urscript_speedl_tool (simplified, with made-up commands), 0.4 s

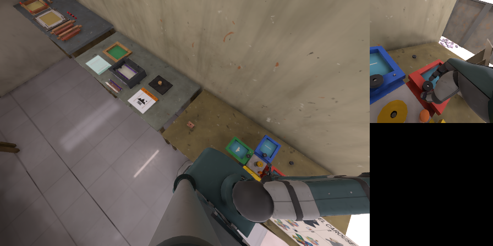R 585 911 -18, 13 93 34, 94 0 -35, 22, tips 15 21 124, 15 72 125, 6 44 73. Base. Camera 1854, 0 93 36, 100 0 0

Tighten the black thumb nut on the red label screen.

speedl(in_tool([0.007, 0.004, 0.001, 0.12, -0.38, -0.45]), a=5)
rq_move(197)
set_thumb([0.000, 0.000, 0.000])
set_index([0.000, 0.000, 0.000])
set_middle([0.000, 0.000, 0.000])
set_base([0.000, 0.000, 0.000])
